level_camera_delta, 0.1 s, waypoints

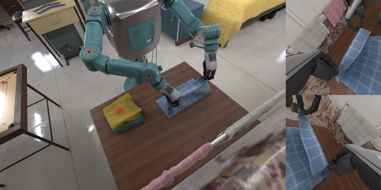R 80 606 372, 1 100 -1, 83 -2 -55, 0, tips 16 43 123, 22 55 125, 5 53 124. L 281 577 512, 0 100 -1, -9 1 100, 0, tips 16 -43 122, 22 -56 125, 5 -55 124. Base. Camera 1430, -10 81 58, 99 12 0

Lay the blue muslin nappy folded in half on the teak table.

R487515522498500498500t501510496i499491497m500497499 L480529531497500500500t501488495i499510496m500503499
